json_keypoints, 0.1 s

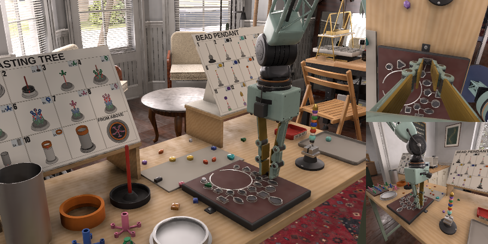R 612 -370 53, -1 0 -100, -100 0 1, 22. Base. Camera 7 457 559, 72 -60 -34, -65 -76 -2
{"arm": {"points": [612.8, -369.6, 173.0, 633.1, -369.8, 52.9, 591.1, -369.7, 53.1]}, "base": [0.0, 0.0, 0.000]}

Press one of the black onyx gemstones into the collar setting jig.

{"arm": {"points": [612.6, -369.6, 168.0, 629.0, -369.8, 47.9, 595.3, -369.7, 48.0]}, "base": [0.0, 0.1, 0.000]}
